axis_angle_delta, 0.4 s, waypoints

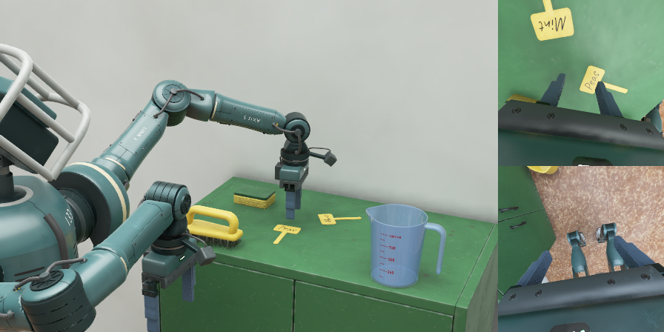R 350 40 996, 0 0 -100, 0 -100 0, 110. L 328 659 945, 0 0 -100, 17 -99 0, 54. Camera 1022 -1065 1747, -40 85 -35, 90 43 1

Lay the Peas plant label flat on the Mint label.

right position: 0.0 0.0 0.0
left position: -2.2 -2.8 0.0; rotation: -0.04 -0.03 -1.00 6.1
